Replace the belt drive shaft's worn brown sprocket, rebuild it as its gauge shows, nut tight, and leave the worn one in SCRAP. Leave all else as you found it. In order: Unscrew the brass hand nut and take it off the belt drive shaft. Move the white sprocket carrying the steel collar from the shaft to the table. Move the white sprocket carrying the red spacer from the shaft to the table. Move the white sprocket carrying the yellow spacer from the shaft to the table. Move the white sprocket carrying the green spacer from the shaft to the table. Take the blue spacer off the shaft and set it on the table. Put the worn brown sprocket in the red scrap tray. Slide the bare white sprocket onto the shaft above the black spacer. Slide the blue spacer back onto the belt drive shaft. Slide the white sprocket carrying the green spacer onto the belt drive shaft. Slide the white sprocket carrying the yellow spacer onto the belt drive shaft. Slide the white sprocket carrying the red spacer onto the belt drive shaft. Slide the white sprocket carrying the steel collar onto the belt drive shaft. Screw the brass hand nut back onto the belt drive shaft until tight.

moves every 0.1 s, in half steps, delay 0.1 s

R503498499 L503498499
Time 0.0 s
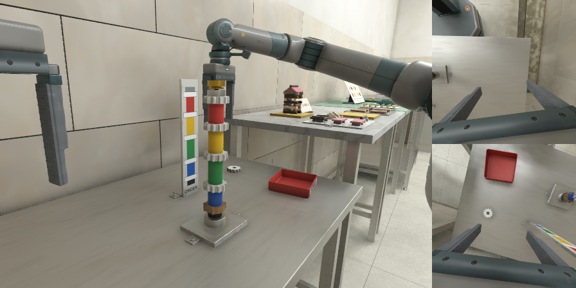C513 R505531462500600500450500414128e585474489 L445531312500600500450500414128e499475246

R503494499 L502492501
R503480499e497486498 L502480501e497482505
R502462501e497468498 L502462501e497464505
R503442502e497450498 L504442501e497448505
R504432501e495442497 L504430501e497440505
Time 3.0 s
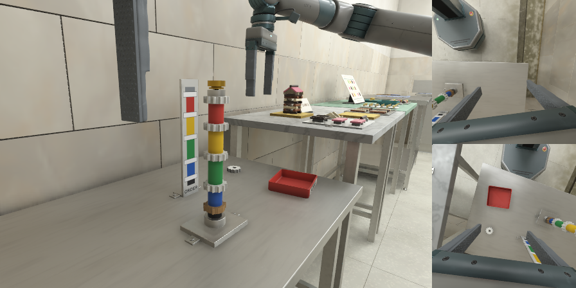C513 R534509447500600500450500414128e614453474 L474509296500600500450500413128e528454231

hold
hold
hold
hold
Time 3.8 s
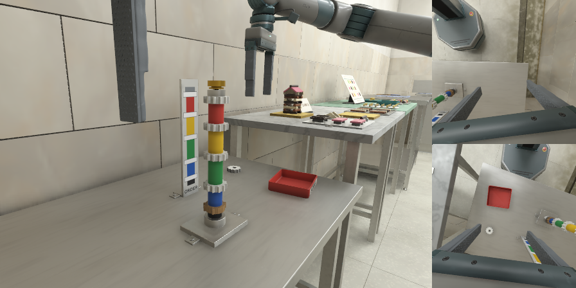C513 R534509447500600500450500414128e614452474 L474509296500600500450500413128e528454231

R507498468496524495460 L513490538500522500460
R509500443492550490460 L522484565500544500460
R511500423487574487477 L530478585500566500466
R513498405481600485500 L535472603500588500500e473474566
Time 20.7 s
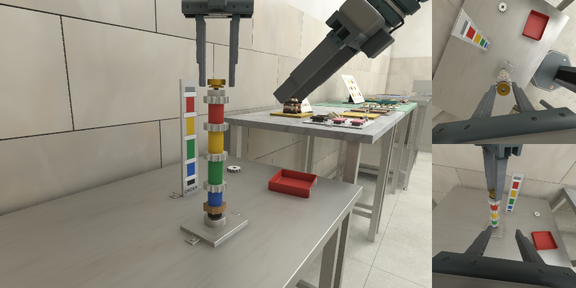C513 R535506372446571546565500576066e594417412 L503502384500600500599500488046e532419305

L502498501500652500500e462550489
L502498501500654500500
L503498502500656500500
L503498499500656500500e472544496
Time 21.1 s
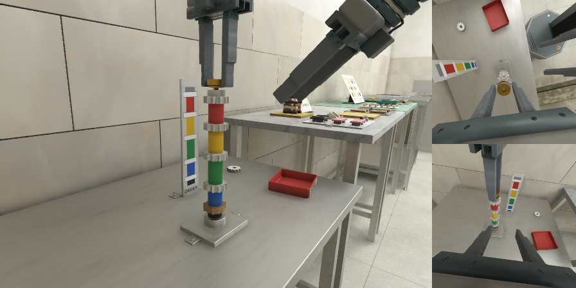C513 R535506372446571546565500576066e594417412 L503502383500600500562500422046e525426301

L503498499499656502500
L503498499499656502500
L504498501500656500500e477540502
L503498502498656499500
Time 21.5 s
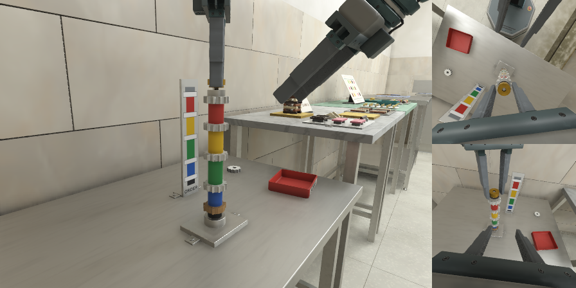C513 R535506372446571546565500576066e594417412 L503502383500600500474500403046e520434300

L502498501500656500500
L502498501500656500500e482536505
L503498499500652500500e486528503
L503498499499648502500e492518504
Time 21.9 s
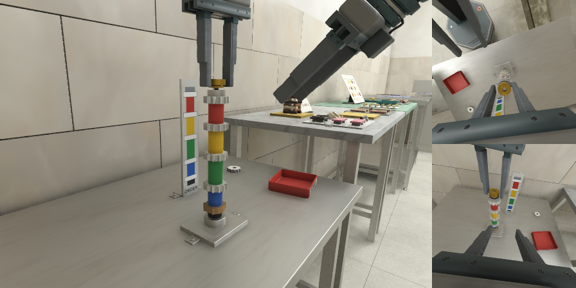C513 R535506372446571546565500576066e594417412 L503502383500600500416500445046e518439300

L504498501499648502500
L503498502500650500500e489526505
L502500501500652500500
L502498501500654500500e488530507
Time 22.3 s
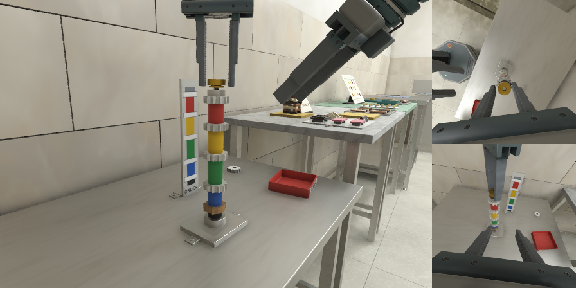C513 R535506372446571546565500576066e594417412 L503502383500600500402500522046e517442300

L503498499500656500500
L504498501499656502500e490528508
L504498501500656500500
L504498501500656500500e490528508
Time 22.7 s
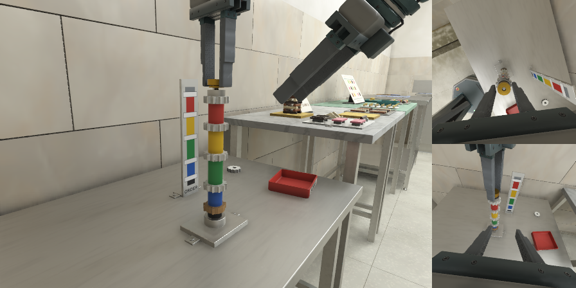C513 R535506372446571546565500576066e594417412 L502502383500600500450500586046e515446300

L503498499500656500500
L502498501500656500500e492526509
L503498502500634500500
L503498502499596502500
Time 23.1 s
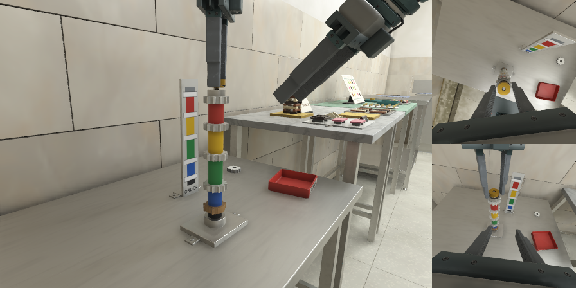C513 R535506372446571546565500576066e594417412 L503502383500600500530500595046e513450301

L504498501499556502500
L504498501500528500500
hold
L503498499500504500460
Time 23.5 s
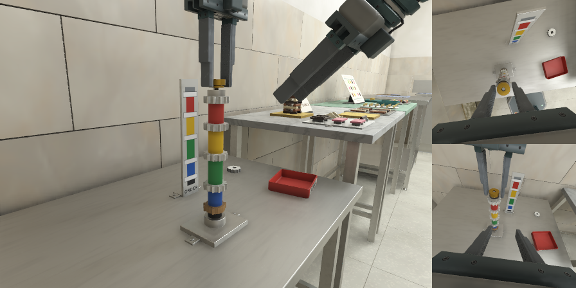C513 R535506372446571546565500576066e594417412 L503502383500600500567500574046e513452301

L502498501500500500460
L502498501500500500463
hold
hold
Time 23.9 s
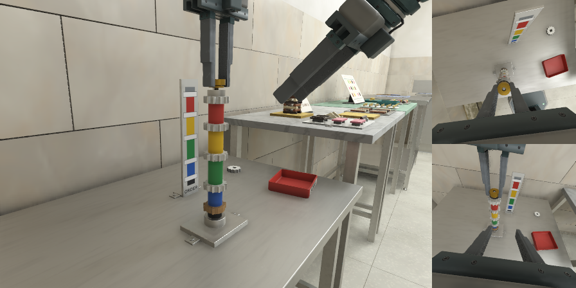C513 R535506372446571546565500576066e594417412 L502502383500600500568500573033e513452301

L503498502500472500500
L503498502500430500500e504488501
L503498502500390500500
L503498502502368501500
L503498502502358501500e507478500
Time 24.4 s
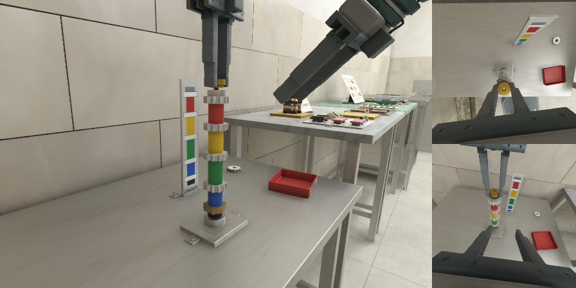C513 R535506372446571546565500576066e594417412 L502502383500600500546500589033e513451301

L503498502502354501500
L503498502500354500500
L504498501500354500500e509476501
L504498501500354500500
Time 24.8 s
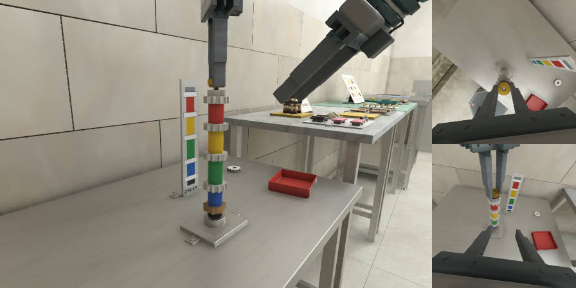C513 R535506372446571546565500576066e594417412 L502502383500600500472500596033e514448300

L504498501499352502500e513470499
L504498501499352502500
L504498501499352502500e513472502
L504498501499352502500
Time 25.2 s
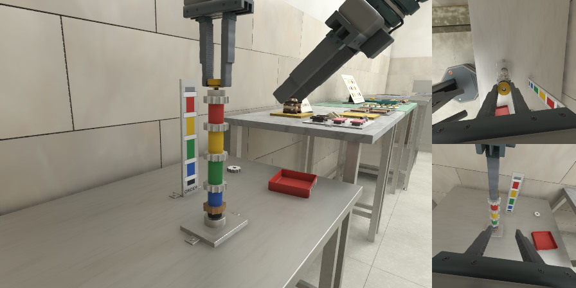C513 R535506372446571546565500576066e594417412 L502502383500600500412500548033e516443300

L504498501499354502500e515470503
L504498501499354502500
L504498501499354502500e517468507
L504498501499352502500
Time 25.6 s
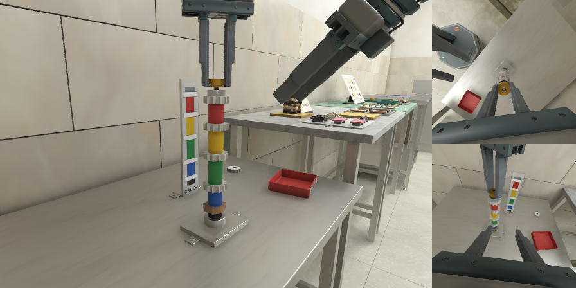C513 R535506372446571546565500576066e594417412 L502502383500600500404500472033e518439300

L506498499499352502500e519466508
L506498499499352502500
L506498499499354502500e522464510
L506498499499354502500
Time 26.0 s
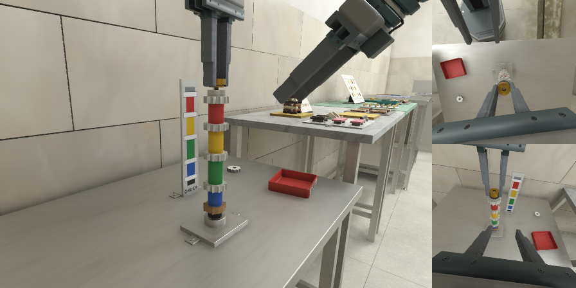C513 R535506372446571546565500576066e594417412 L502502383500600500452500412033e521433300

L506498502500354500500e524464514
L506498502500352500500
L506498502500352500500e528462519
L506498502500352500500
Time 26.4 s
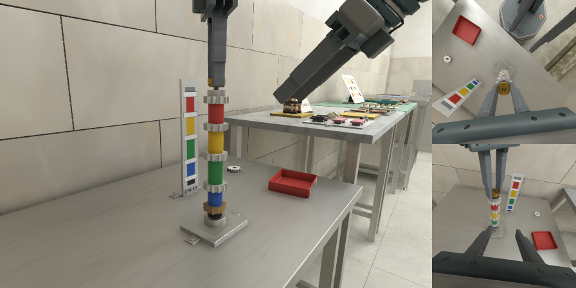C513 R535506372446571546565500576066e594417412 L502502383500600500527500404033e524427301

L506498502500352500500
L506498502500354500500e532462524
L506498502500354500500
L506498502500380500500
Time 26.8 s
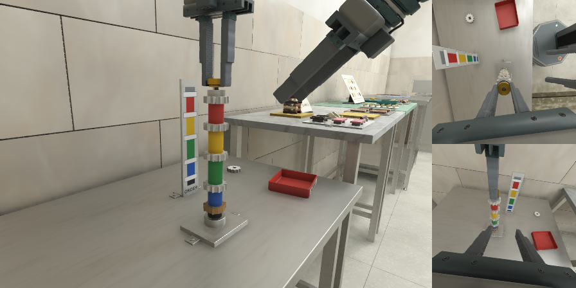C513 R535506372446571546565500576066e594417412 L502502383500600500588500452033e529421303

L506498502500422500500
hold
hold
hold
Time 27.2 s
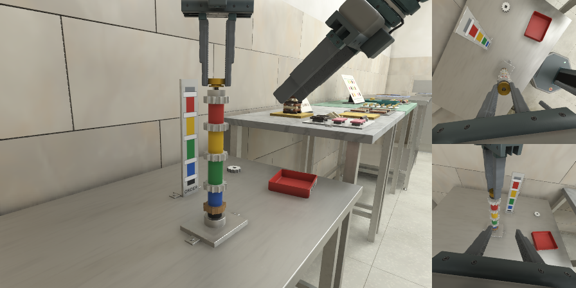C513 R535506372446571546565500576066e594417412 L502502383500600500600500501033e533417305

hold
L504498501500500500513
hold
hold
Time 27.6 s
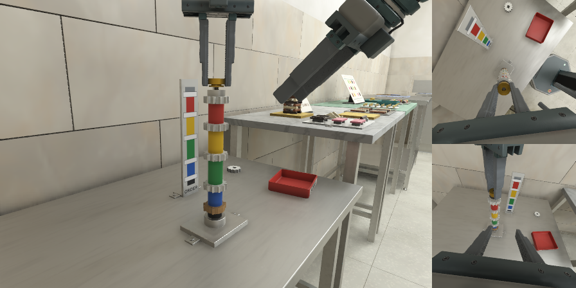C513 R535506372446571546565500576066e594417412 L502502383500600500600500504045e533417305

hold
L502498501500502500500
L503498502500530500500e479524496
L503498502500574500500
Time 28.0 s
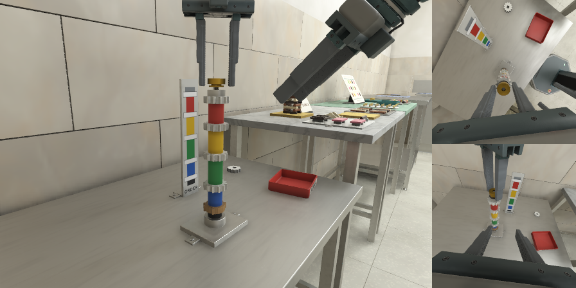C513 R535506372446571546565500576066e594417412 L502502383500600500600500503046e533417305

L504498501500616500500
L501498498500640500500
L503498499500650500500e462552489
L503498499500654500500
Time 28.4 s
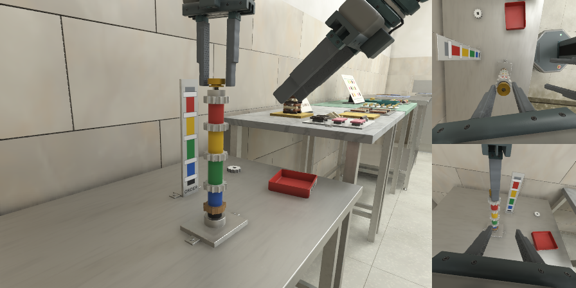C513 R535506372446571546565500576066e594417412 L503502383500600500585500448046e528423302

L503498502500656500500e471544497
L502498501500656500500
L503498502500656500500
L503498499499656502500e476542501
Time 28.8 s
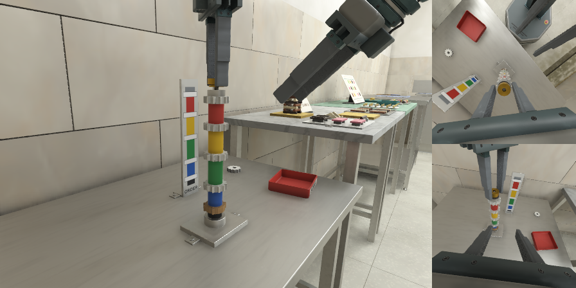C513 R535506372446571546565500576066e594417412 L503502383500600501509501400046e522431300

L503498499499656502500
L503498499499656502500e482536505
L504498501498654499500
L502498501498650499500e486532507
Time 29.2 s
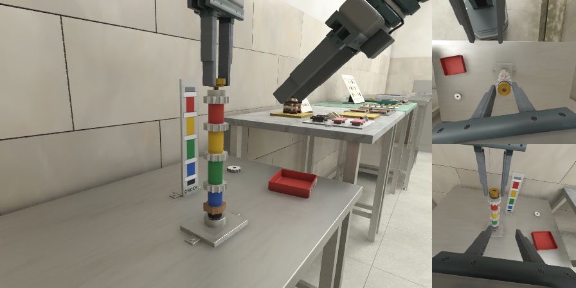C513 R535506372446571546565500576066e594417412 L503502383500600500440500420046e519436300

L503498502500648500500e489522505
L502498501500648500500
L504498501500652500500e489524505
L504498501500654500500
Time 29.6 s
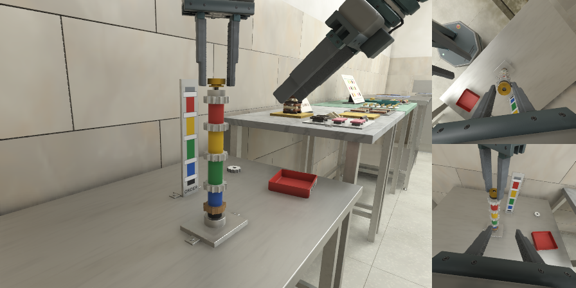C513 R535506372446571546565500576066e594417412 L503502383500600500401500487046e518440300

L503500499499656502500
L502498501500656500500e487532506
L502498501500656500500
L503498502500656500500e491526506
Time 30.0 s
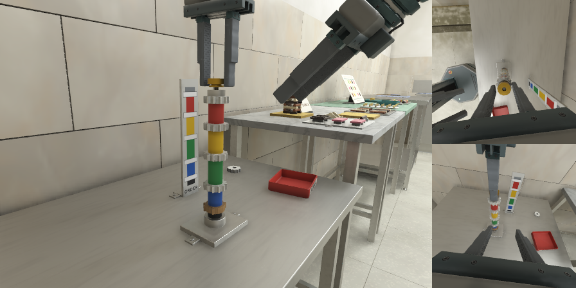C513 R535506372446571546565500576066e594417412 L503502383500600500423500564046e515444300

L504498501500656500500
L504498501500656500500
L503498499500656500500e491528506
L503498499500656500500
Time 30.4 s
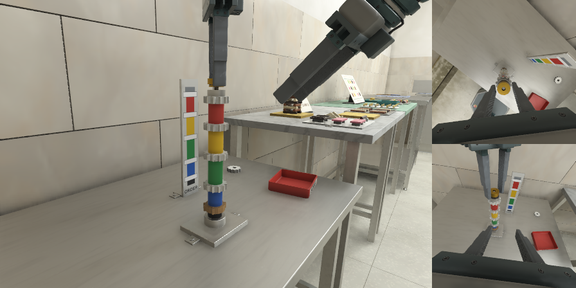C513 R535506372446571546565500576066e594417412 L503502383500600500506500600046e514450301

L503498499500640500500
L503498502500604500500
L503498502500566500500e498506506
hold
